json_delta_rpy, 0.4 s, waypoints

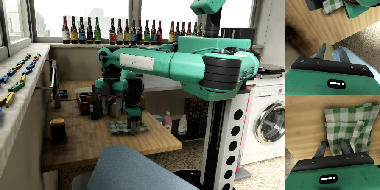R 503 67 14, 0 -6 -100, -5 -100 6, 46. L 619 166 151, 0 0 -100, -73 68 0, 43. Camera 828 925 450, -38 -88 -28, -92 39 3

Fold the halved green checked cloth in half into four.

{"right": {"position": {"x": 0.2, "y": -2.6, "z": -1.7}, "rotation": {"roll": 1.0, "pitch": -0.2, "yaw": 0.0}, "grip": 0.33}, "left": {"position": {"x": 0.4, "y": -0.3, "z": -0.2}}}
